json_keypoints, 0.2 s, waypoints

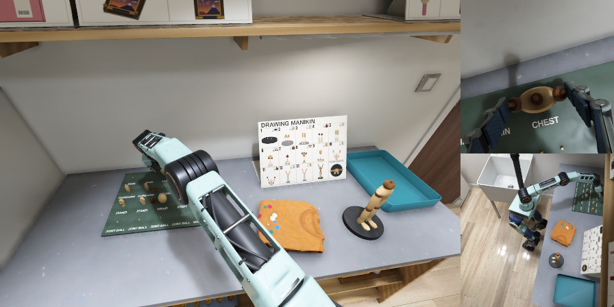R 687 477 844, 49 9 -87, 18 -98 0, 86. Base. Head 3 39. Camera 6 139 1492, 78 4 -63, 5 -100 0
{"arm": {"points": [629.0, 466.7, 948.5, 678.0, 529.0, 844.1, 696.5, 424.9, 844.2]}, "base": [0.0, 0.0, 0.000], "head": [0.050, 0.680]}

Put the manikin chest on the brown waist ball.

{"arm": {"points": [629.0, 466.6, 960.6, 678.9, 524.2, 856.1, 695.7, 429.7, 856.2]}, "base": [-0.2, -0.1, 0.000], "head": [0.052, 0.680]}
